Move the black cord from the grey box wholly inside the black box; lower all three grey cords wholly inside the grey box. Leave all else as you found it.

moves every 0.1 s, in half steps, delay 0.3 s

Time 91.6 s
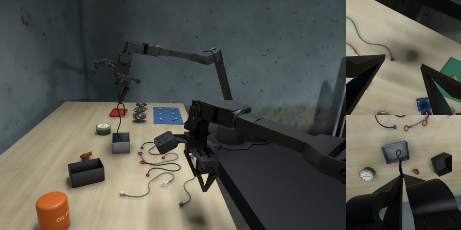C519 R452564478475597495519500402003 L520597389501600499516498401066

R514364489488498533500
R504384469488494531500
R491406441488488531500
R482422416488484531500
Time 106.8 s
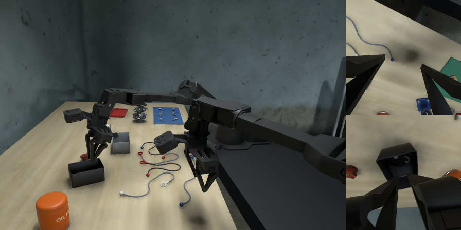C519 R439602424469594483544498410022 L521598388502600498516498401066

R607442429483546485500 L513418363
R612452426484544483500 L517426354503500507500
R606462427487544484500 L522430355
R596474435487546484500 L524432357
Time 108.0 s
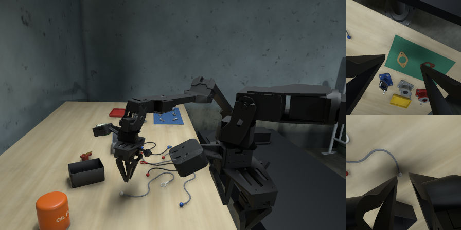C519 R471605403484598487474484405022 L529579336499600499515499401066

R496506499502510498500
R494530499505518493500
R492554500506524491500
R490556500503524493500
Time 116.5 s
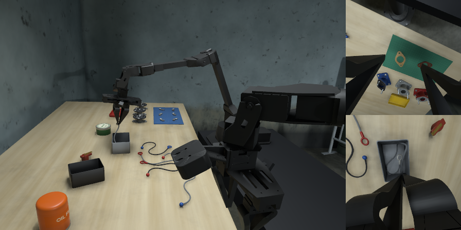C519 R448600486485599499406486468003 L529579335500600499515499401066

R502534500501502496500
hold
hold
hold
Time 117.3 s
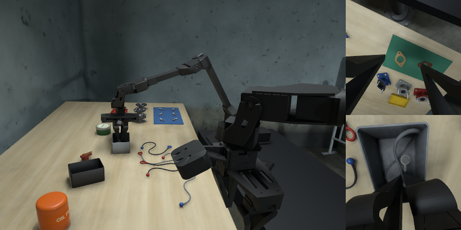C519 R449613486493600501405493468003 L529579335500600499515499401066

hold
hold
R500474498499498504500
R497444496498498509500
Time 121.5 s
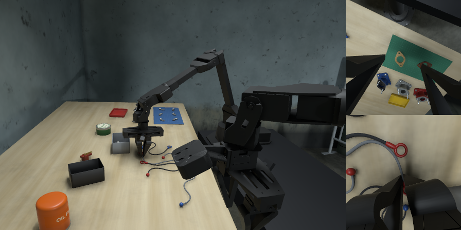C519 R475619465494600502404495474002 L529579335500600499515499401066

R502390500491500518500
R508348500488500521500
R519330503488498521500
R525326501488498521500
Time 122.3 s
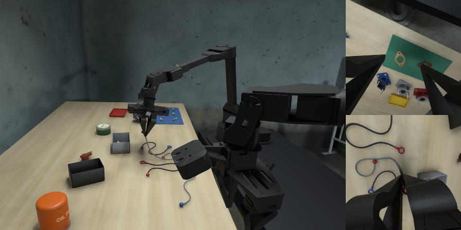C519 R479592466483599496405483474003 L529579335500600499515499401066

R516322519488502521500
R508326523488504521500
R495336527489506518500
R483344530491510516500
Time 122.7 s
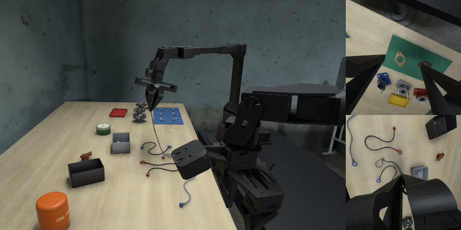C519 R482567468475597492407474475003 L529579335500600499515499401066

R470352536491512516500
R455364541493516516500
R439388544493518516500
R425408547493518516500
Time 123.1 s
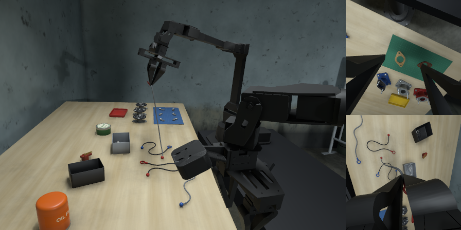C519 R480544472468594489408466480003 L529579335500600499515499401066

R410432550493520516500
R398450552493520518500
R394466553493522518500
R399476550495520517500
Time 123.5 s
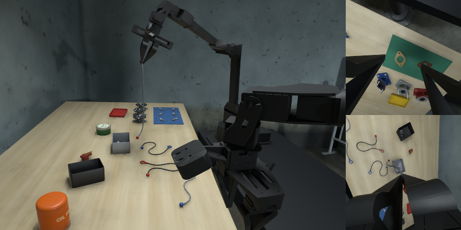C519 R469529478460591489409459490003 L529579335500600499515499401066

R429482536496514513500
R463486521
hold
hold
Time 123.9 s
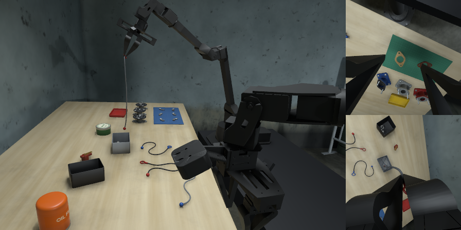C519 R453527486453588492412453501003 L529579335500600499515499401066

hold
hold
hold
hold
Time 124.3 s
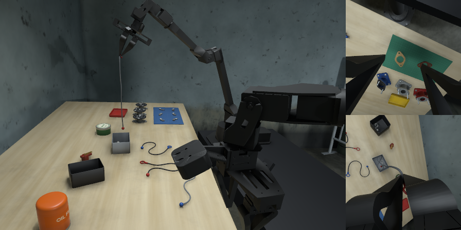C519 R451527487452588492412452502003 L529579335500600499515499401066

hold
hold
hold
hold
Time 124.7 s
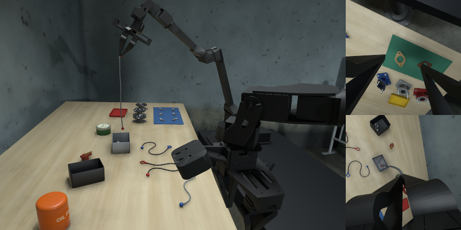C519 R451527487452587492412452502003 L529579335500600499515499401066

hold
hold
hold
hold
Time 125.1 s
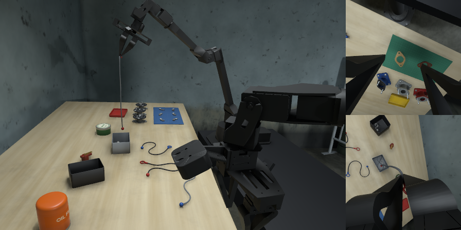C519 R451527487452587492412452502003 L529579335500600499515499401066

R494518499500500500500
R489550496499500496500
R495568495501500494500
R510556498499500496500
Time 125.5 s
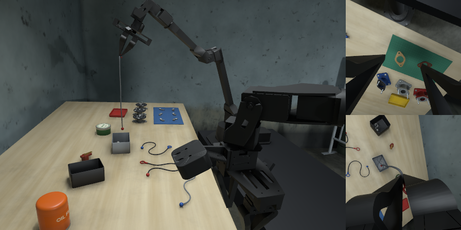C519 R451527487452587492412452502003 L529579335500600499515499401066

R520540498500500498500
R522534498500500500500
R522532496500498500500
R517532495500498500500
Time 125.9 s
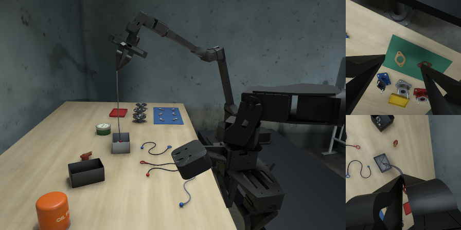C519 R449543486459591494409459502003 L529579335500600499515499401066

R513534495500498498500
R509538496501498496500
R505550495501498494500
R503568493502498491500
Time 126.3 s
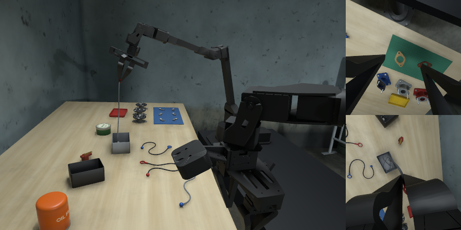C519 R451554486464593495407464501003 L529579335500600499515499401066

R500596490504498489500
R497622486503498485500
R497636486505498483500
R500638490505498483500
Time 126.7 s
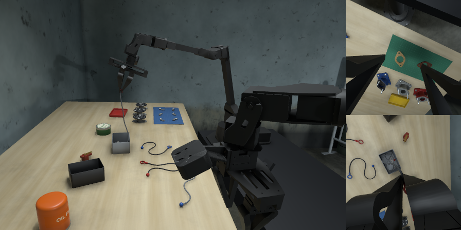C519 R451565485469595496405469500003 L529579335500600499515499401066

R502636491505498481500
R500632492505498483500
R499626496505500483500
R496614501503500485500
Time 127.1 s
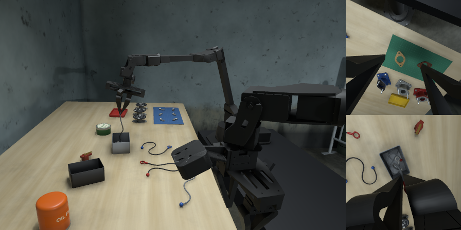C519 R451588484480598499402480498003 L529579335500600499515499401066

R495588505502502489500
R491562508501502494500
R492532510
R491512508500502500500
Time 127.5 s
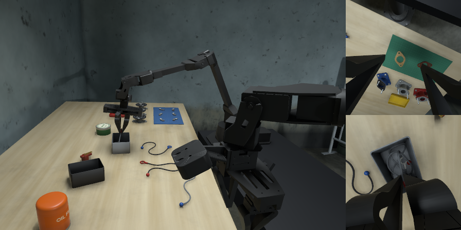C519 R451608484489599502401489498003 L529579335500600499515499401066

hold
hold
R494492501
R494490501498500502510
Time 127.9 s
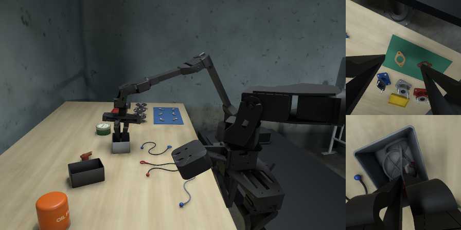C519 R451613485492600502400492498003 L529579335500600499515499401066

hold
R492490501
hold
hold
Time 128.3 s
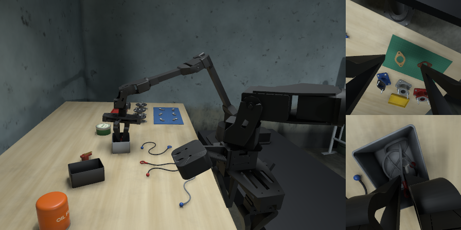C519 R451613485492600502400492498013 L529579335500600499515499401066

R490470500499502506500
R489438498498500511500
R487408496497500515500
R485380495495500517500
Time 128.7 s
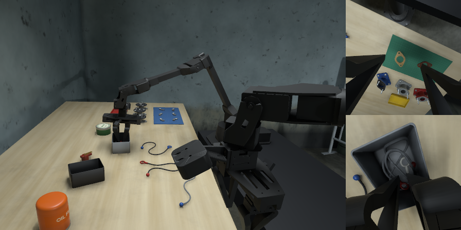C519 R451614485492600503400492498013 L529579335500600499515499401066

R485380495495500519500
R487406496495500515500
hold
hold
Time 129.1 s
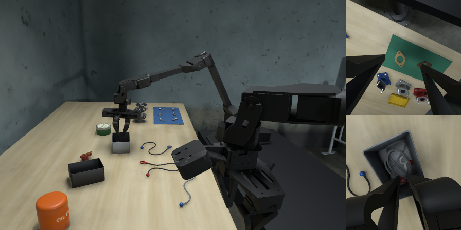C519 R450605485490599502401490499013 L529579335500600499515499401066

R495456495496500511509
R515458491496504509500
R540460484496506509500
R576464471495506507500
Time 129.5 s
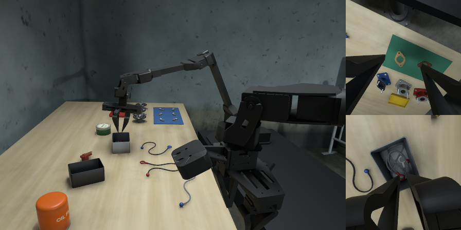C519 R450602485489599502401489499022 L529579335500600499515499401066

R604466460493504507500
R621466453
R628468454493500507500
R628472454493498507500
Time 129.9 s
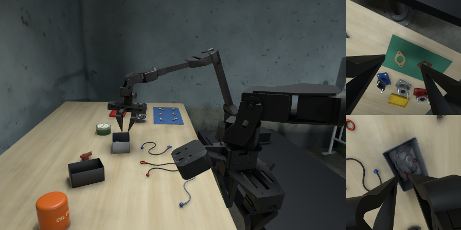C519 R460601482488599501401488503022 L529579335500600499515499401066

R628474455
R628478455493494507500
R628482457493492505500
R629490459493490505500
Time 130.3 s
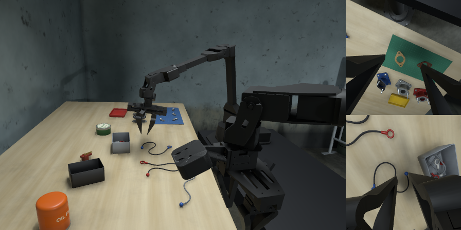C519 R481599475488599499401488504022 L529579335500600499515499401066

R629496461493488503500
R631504459493484503500
R628512457493482503500
R611516461493486503500
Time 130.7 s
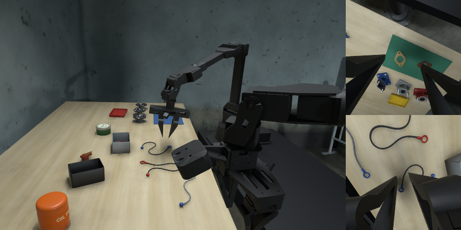C519 R502600468487599496401487500022 L529579335500600499515499401066

R588516469494490503500
R554510482494492503500
R527502491
R509494496
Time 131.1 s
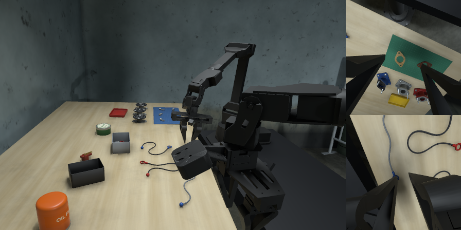C519 R521604462488599493401487493022 L529579335500600499515499401066

hold
hold
hold
R498514498502496500500
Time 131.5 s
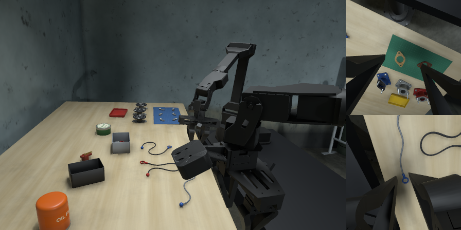C519 R525605461488599492401487491022 L529578335500600499515499401066

R498540498507494497500
R498566500511492494500
R498574502511492494500
R498562502507494497500
R498544502
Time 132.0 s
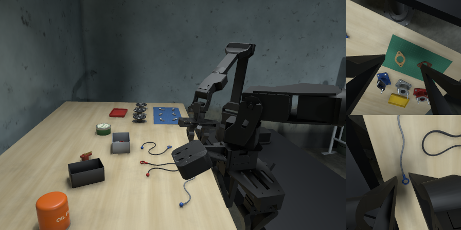C519 R524610461490599495401490488022 L529578335500600499515499401066

R498526500502498500500
hold
hold
R498504500500500500478
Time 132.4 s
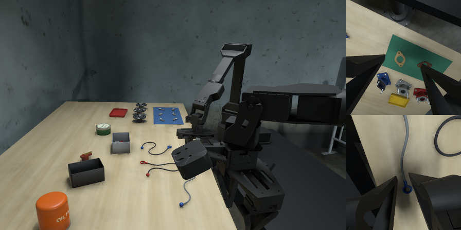C519 R524619461492600499401492486022 L529578335500600499515499401066

hold
hold
hold
hold
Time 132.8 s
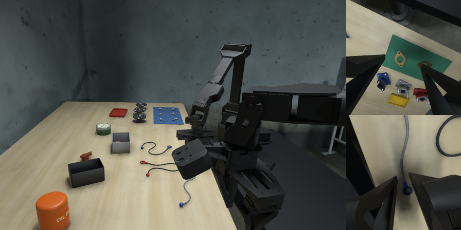C519 R526619462494600500401494485002 L529578335500600499515499401066

hold
R477466488493498507507
R474428479490494510500
R469388455486488513500
R473364432484484513500
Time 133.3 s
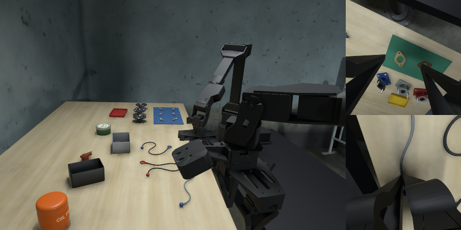C519 R526619462494600500401494484003 L529578335500600499515499401066

R475366413486482511500
R480376404487480508500
R479386398489480508500
R476396397493482507500
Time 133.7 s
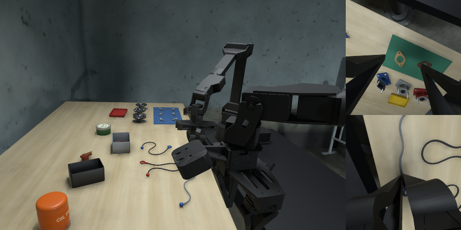C519 R522603454489599495403488478003 L529578335500600499515499401066

R472396397493484507500
R469390400491486508500
R464382405491488508500
R461376410491490508500
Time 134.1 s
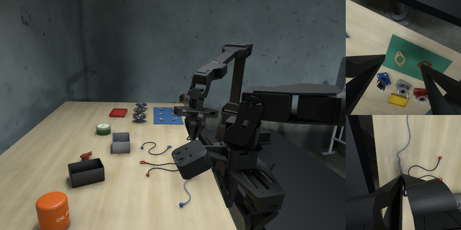C519 R518587439487599490406484469003 L529578335500600499515499401066

R458372420491492508500
R455366433489492508500
R452362450489496508500
R449356467489500508500
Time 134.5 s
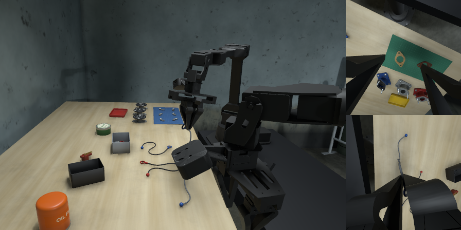C519 R512570424484598486409480464003 L529578335500600499515499401066

R448354494489504508500
R448354516486506511500
R451362540481508516500
R452376558477512521500
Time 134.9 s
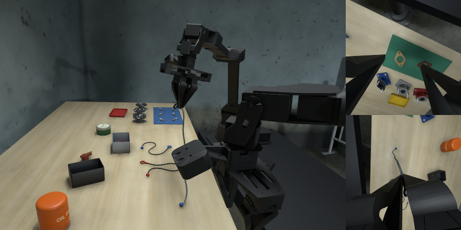C519 R504549417481596481410475463003 L529578335500600499515499401066

R443404578483516517500
R435426596488520512500
R426438616494524509500
R419450623496528509500
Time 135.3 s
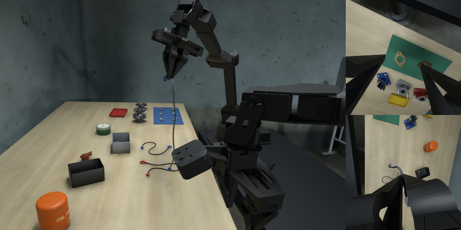C519 R496533423473593475411467470003 L529578335500600499515499401066

R417464621496528509500
R416474618496528509500
R414480616494528511500
R412482614494528513500
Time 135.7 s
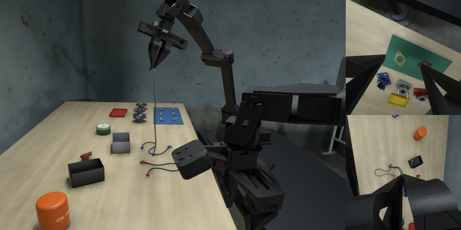C519 R482530440468593480408465483003 L529578335500600499515499401066

R418474615494526513500
R428468615495526515500
R443462617495524515500
R453462617495524517500
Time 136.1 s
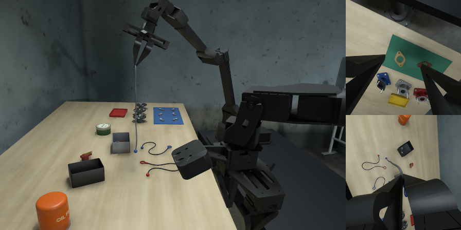C519 R467531458463591485408462497003 L529578335500600499515499401066

R456464620497524515500
R455462618497524515500
R468466589498518513500
hold
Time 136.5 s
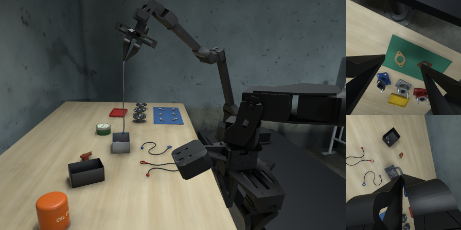C519 R456529476456589490410457510003 L529578335500600499515499401066

R493482516
hold
hold
hold
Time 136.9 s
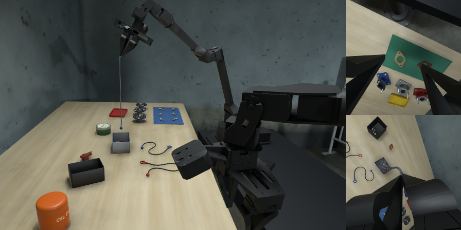C519 R452527487453588493413454518003 L529578335500600499515499401066

hold
hold
hold
hold
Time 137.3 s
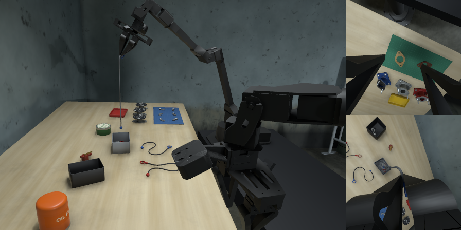C519 R452527487452588493413454518003 L529578335500600499515499401066

hold
hold
hold
hold
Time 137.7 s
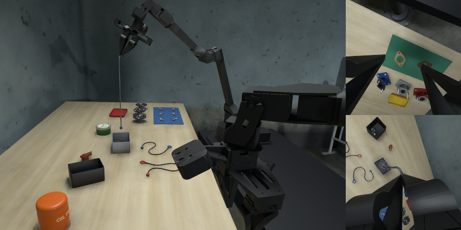C519 R452527487452588493413454518003 L529578335500600499515499401066

hold
R498520509500502500500
R497552515501502496500
R503568514501502494500
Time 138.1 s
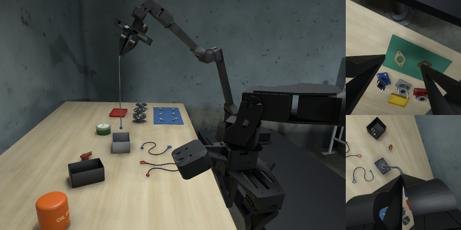C519 R452527487452588493413454518003 L529578335500600499515499401066

R514556510499502496500
R518544499500500498500
R518536488500498498500
R516532487500496498500
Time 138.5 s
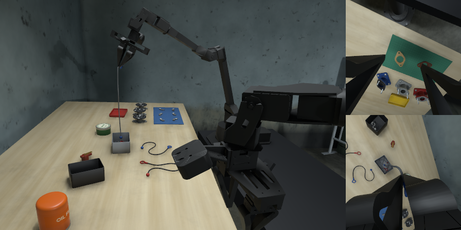C519 R450540488458591495410460518003 L529578335500600499515499401066

R514532487500496500500
R510534490500496500500
R509538492500498498500
R504550491501498496500
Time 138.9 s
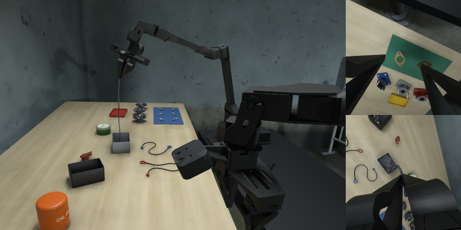C519 R452551487463593496408464516003 L529578335500600499515499401066

R500566490501498494500
R496590489502498489500
R494614489503498485500
R496630491505498483500
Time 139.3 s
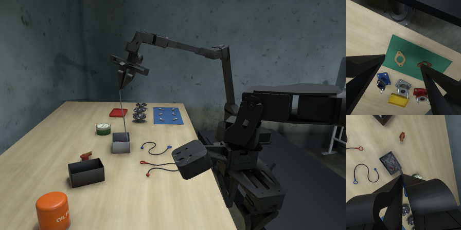C519 R452561486467594496406468515003 L529578335500600499515499401066

R500638490505498483500
R500640492505498483500
R499640494505498483500
R495632497505500483500
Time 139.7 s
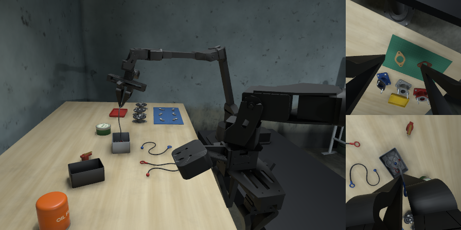C519 R451582485477597499404477514003 L529578335500600499515499401066

R494618501503500485500
R488586502502502491500
R485556505501502496500
R485526505
